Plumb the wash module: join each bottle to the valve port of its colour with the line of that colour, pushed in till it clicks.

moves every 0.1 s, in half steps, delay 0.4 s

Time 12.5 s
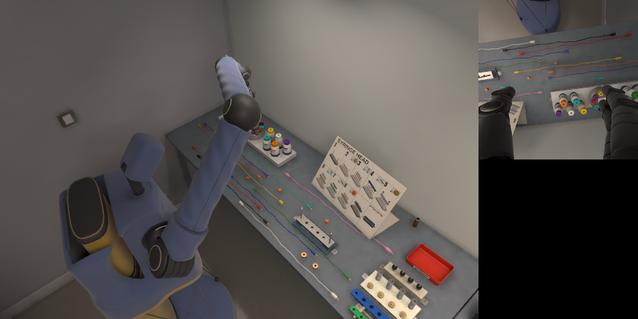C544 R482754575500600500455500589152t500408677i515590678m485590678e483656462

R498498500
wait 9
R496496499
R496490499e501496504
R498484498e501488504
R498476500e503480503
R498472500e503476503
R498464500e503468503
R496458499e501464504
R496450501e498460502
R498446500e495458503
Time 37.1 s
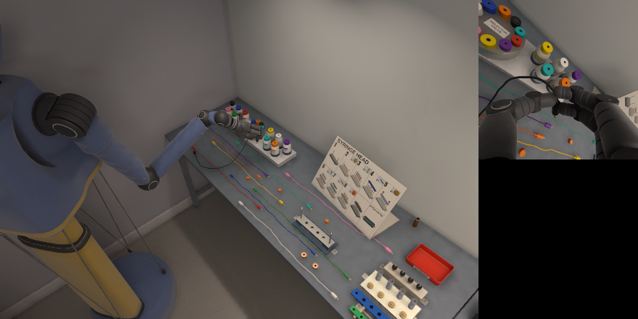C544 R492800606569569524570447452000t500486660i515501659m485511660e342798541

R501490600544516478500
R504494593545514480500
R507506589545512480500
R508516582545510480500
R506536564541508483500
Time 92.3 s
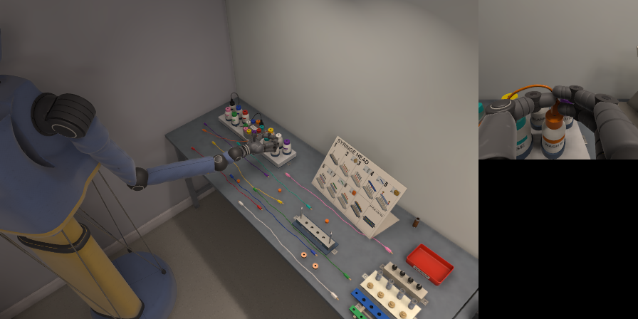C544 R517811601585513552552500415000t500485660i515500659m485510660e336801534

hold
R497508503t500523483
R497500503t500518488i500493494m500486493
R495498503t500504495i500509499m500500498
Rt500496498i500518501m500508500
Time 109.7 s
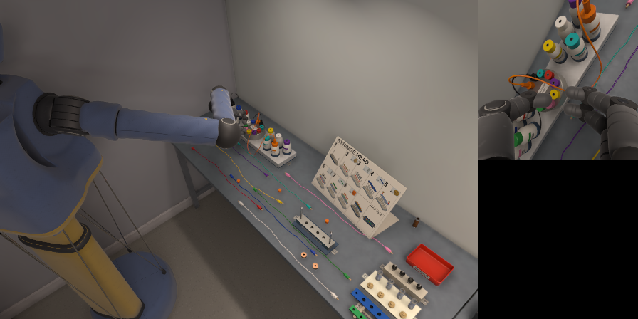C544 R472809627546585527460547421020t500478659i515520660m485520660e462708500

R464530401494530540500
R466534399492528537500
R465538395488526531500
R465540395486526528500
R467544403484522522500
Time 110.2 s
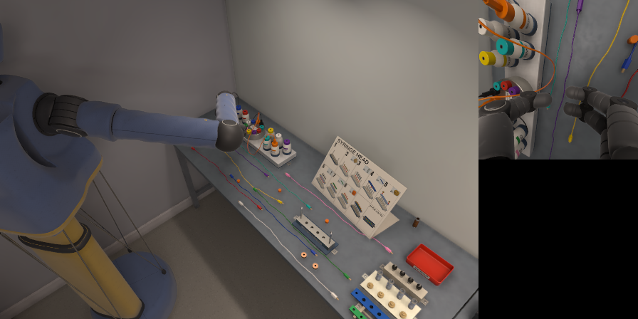C544 R463817602518596519426526438020t500478659i515520660m485520660e465697484

R471548412485516516500
R475548432487510507500
R481544451488504503500
R488536472491498498500
R492526490495496497500
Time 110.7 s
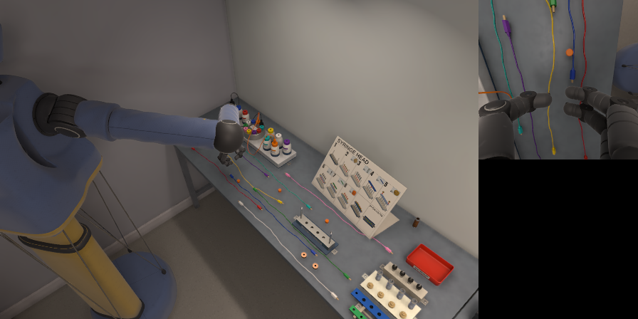C544 R453830574498600505411501454020t500478659i515520660m485520660e466691476

R495512497
hold
hold
hold
hold
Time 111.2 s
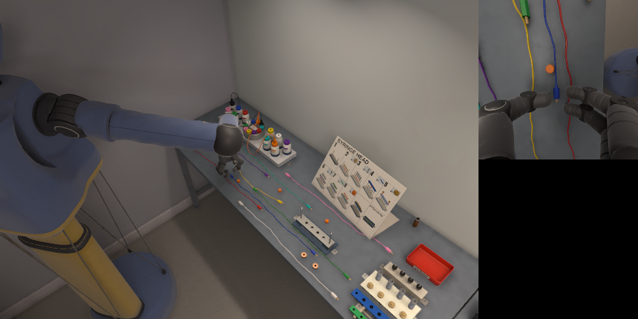C544 R451838569499600500412499453020t500478659i515520660m485520660e465696477

R502514498502492498500
R507532494502486498500
R505538493500490498500
R501536496500494500500
R498528498
R498516498
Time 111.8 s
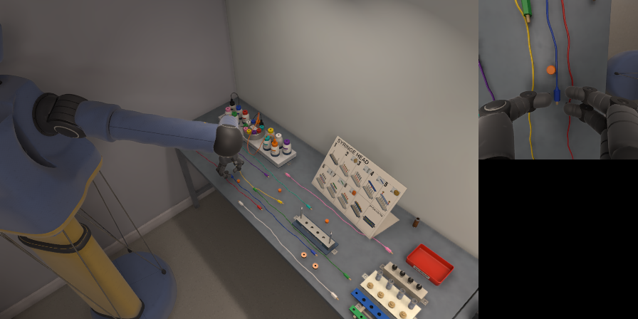C544 R452842568500600500414500449020t500478659i515520660m485520660e465697477

hold
hold
hold
Rt500504500i500496500m500496500
Rt500505500i500495500m500495500
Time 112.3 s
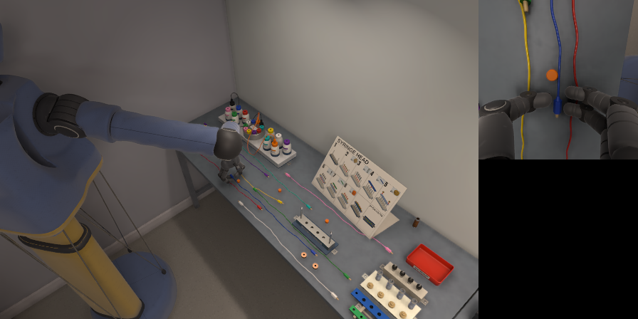C544 R453849568500600500416500446020t500478659i515520660m485520660e464702478

Ri500495500m500495500
Rt500504500i500495500m500495500
Rt500503500i500495500m500495500
Rt500503500i500495500m500495500
Rt500499500i500495500m500500499
Ri500495500m500501500
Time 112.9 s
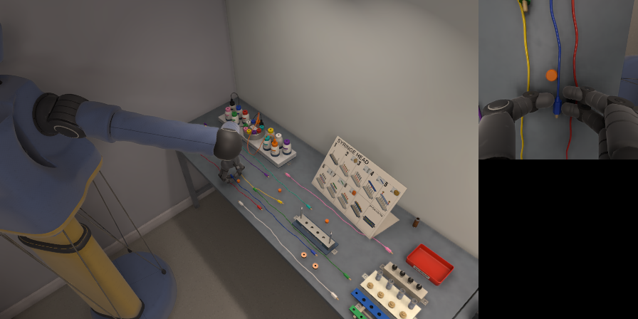C544 R453849568500600500416500446010t500483659i515515660m485515660e464702478

Rt500508495i500495497m500493496
R498498498t500506497i500498498m500494498
hold
hold
Rt500506497m500494498
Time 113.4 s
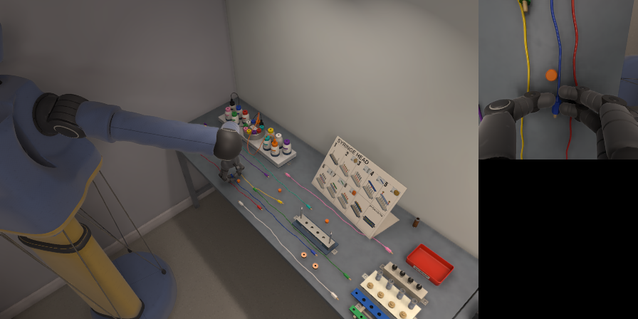C544 R453849568500600500416500446004t500484659i515508660m485513660e464702478

Ri500498499
hold
Rt500507496i500497498m500493497
hold
Rt500508496i500496498m500492497
hold
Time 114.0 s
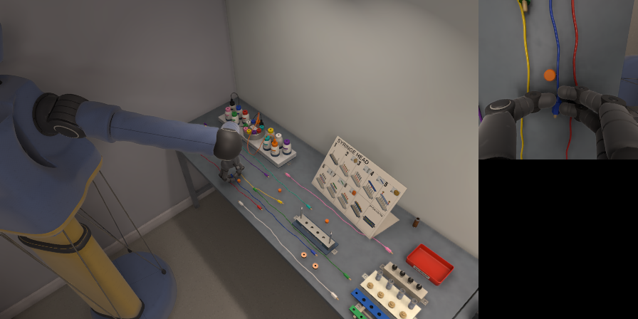C544 R453849568500600500416500446002t500485659i515508659m485512660e464701478

Rt500509495i500496498m500491496
hold
Rt500510494i500495497m500490496
hold
Rt500511493i500494497m500489495
hold
R498486500502502498500t500513492i500494496m500488494
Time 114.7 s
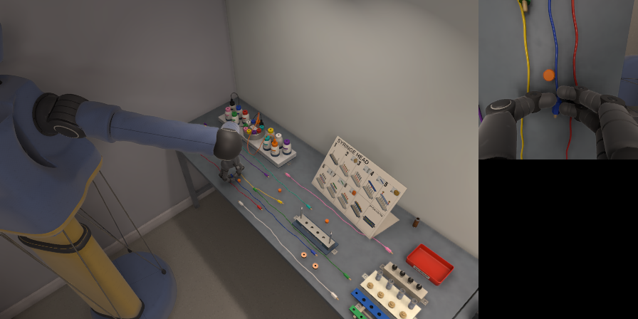C544 R453849568500600500416500446001t500486659i515507659m485512660e464701478

R498466502
R501442512505510495500
R506420527510522490500t500514491i500493496m500486493
R507414541515534486500
R508420547519540486500
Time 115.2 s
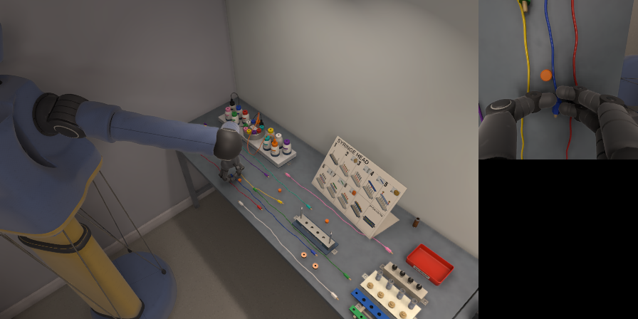C544 R453846568501600501415501447000t500486659i515505658m485512660e464699478

R509430551524542487500t500516490i500493496m500485493
R511440551524542489500
R511448549524544489500t500517489i500492495m500484492
R509452551527544490500
R509456549529542494500t500518488i500491495m500483491
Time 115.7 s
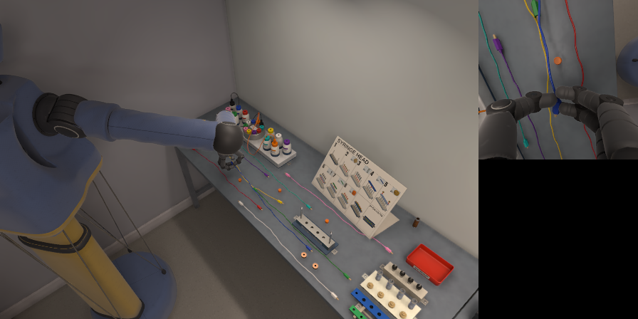C544 R455827579513598512405516473000t500486660i515505658m485512661e466689474

R510458547531542493500
R510460545532542495500t500518487i500490494m500482491
R508464545532542497500e502500502
R510466545533540499500t500520486i500490494m500481490
R510466547533540501500
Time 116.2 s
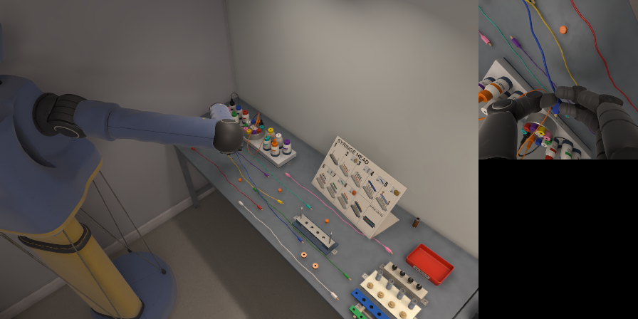C544 R459814593529592527405525518000t500487660i515504658m485512661e466688474

R509470543535538503500t500521485i500489493m500480489
R509472543536538505500
R509474541538536504500t500521484i500488492m500479488
R507474541538534506500
R507476541539534508500t500522483i500488492m500478488
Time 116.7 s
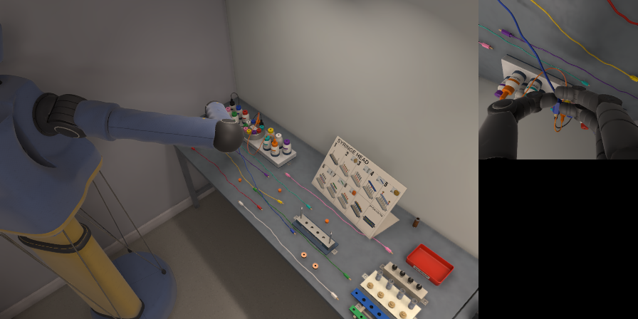C544 R463805606542582539420513559000t500487661i515503658m485512661e466690476

R508476539539534508500
R510480539539532510500t500523482i500487491m500477487
R510482537539530512500
R508482537541530512500t500524481i500487491
R508482537541528512500
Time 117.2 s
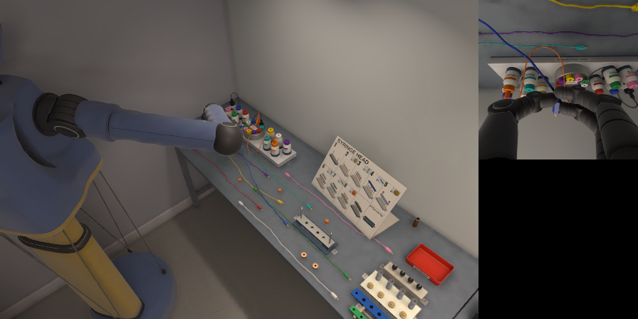C544 R466799618552570549445483582000t500487661i515503658m485512661e465696477

R510484537542528513500
R510484537544526515500
R510484535544524515500e490536512
R509488533542524515500e489538517
R507488533543522517500e486548519
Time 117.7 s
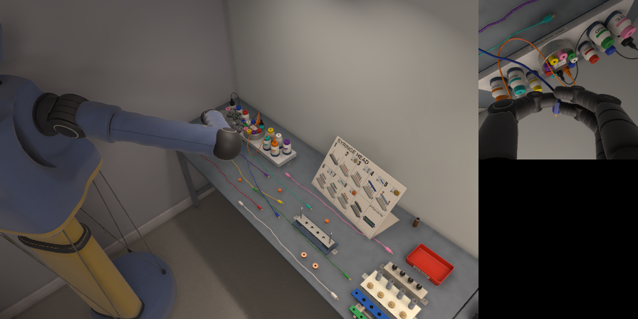C544 R470795629560557556474448581000t500487661i515502658m485512661e463704478

R507490533543522519500
R509492533545520519500t500524481i500490493m500476486
R511492530545520519500
R508494529543518521500
R508496529543518521500
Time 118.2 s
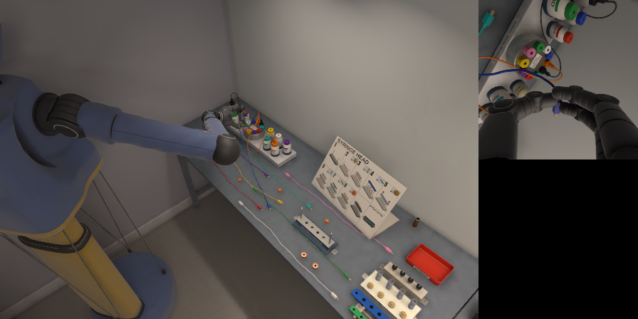C544 R473791639565544562506416553000t500488661i515499656m485513662e460715482

R508498529543518521500
R508498529544516523500e474554520
R508498527544514525500e473550518
R507500525544514523500e471552517
R507504525542514526500
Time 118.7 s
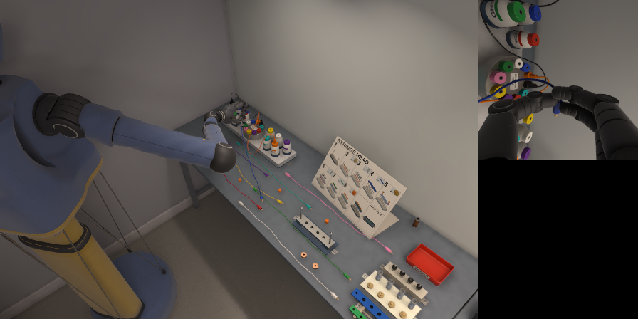C544 R477791647569533565529406517000t500488661i515499657m485513662e453731487

R507506525542512526500
R509508521542510526500
R507510521543510528500
R509512521543510530500e463550518
R509516521543510530500e461548519
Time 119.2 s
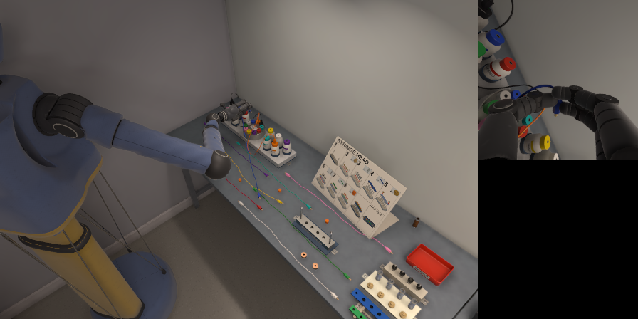C544 R480792655571524567551418475000t500488661i515499657m485513662e445744491

R508520519541508528500e459550519
R506524517541508528500e457550518
R505528513539506528500e459546517
R504534511534506525500e459542517
R504538507527504523500
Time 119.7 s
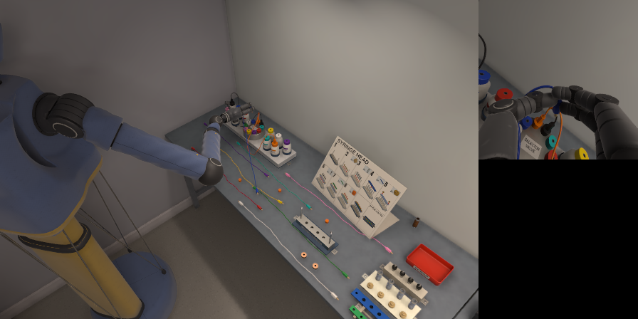C544 R483796661572516568566451442000t500488661i515499657m485513662e435758495

R501542506520504518500
R500538502513502512500
R500528500507502505500
R500514498
R496502499500500500500
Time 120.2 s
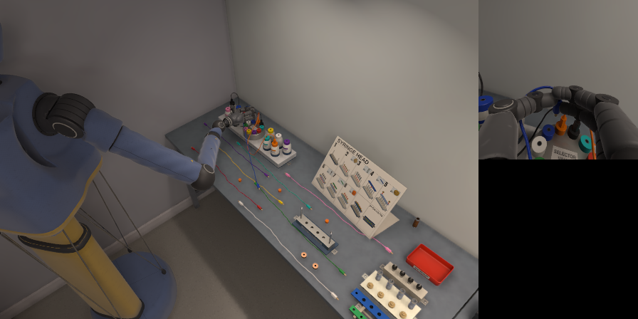C544 R485806665572512568569488429000t500488661i515499657m485513662e425769499

R498496498
hold
hold
hold
R496498501500500498500
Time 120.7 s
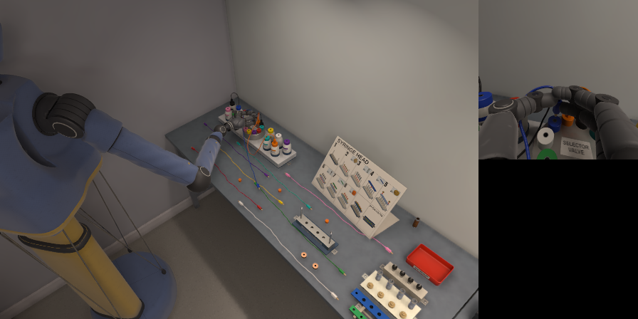C544 R485812665572512568569494428000t500488661i515499657m485513662e422771500

R496502501499500496500
R496504501499500494500
R498506498
R498506498500500498500e502498508
R498506498
R498506498
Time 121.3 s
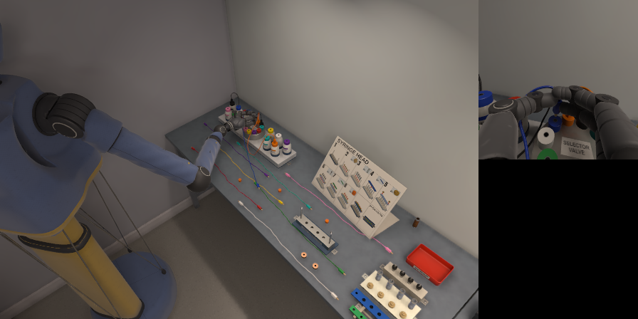C544 R485813666572511568569492428000t500488661i515499657m485513662e421772501

R496508499
R498508498
R498510498
R498512498
R498514498
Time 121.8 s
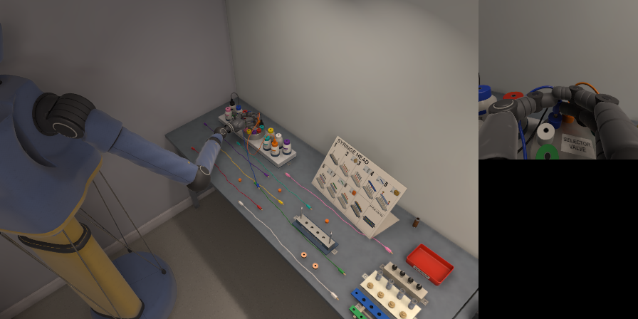C544 R485815666573510568569491428000t500488661i515499657m485513662e421772502

R498516498
R498520498
R498516498
hold
hold
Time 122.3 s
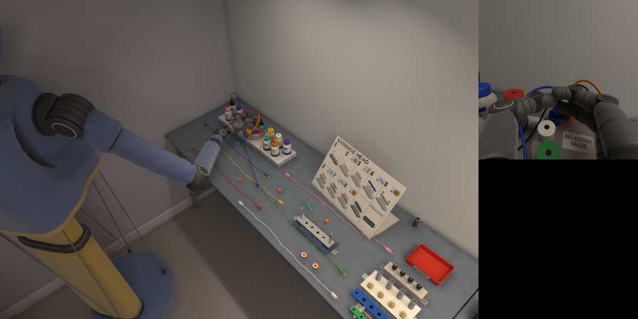C544 R485817666573510568569491428000t500488660i515499657m485513662e420773503

R498506498t500523482m500476486
R498498498t500518487i500496496m500481490
R498496498t500502495i500511501m500496495
Rt500492499i500518503m500505498
Rt500491499i500520504m500506498
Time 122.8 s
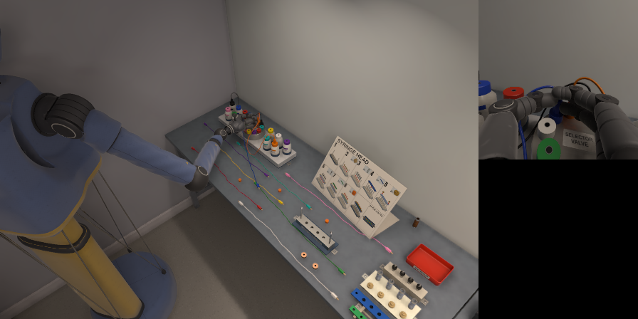C544 R485818666573510568569491428000t500488660i515499657m485513662e419773503

Rt500491500i500517505m500506500
Ri500506501m500503500
Rt500496499
Rt500497500i500498500m500499500
hold
